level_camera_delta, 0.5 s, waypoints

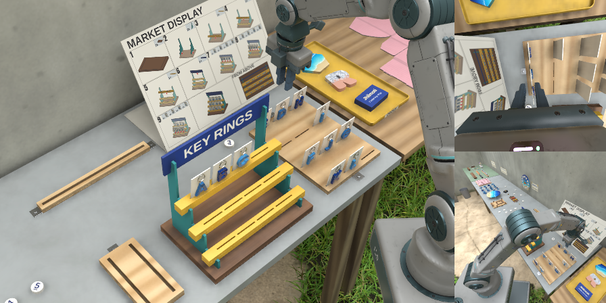R 145 957 1190, -3 100 4, 66 5 -75, 18. Base. Camera 1895, 0 71 70, 100 0 0

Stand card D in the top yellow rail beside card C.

R498572503500500500500 B500500500
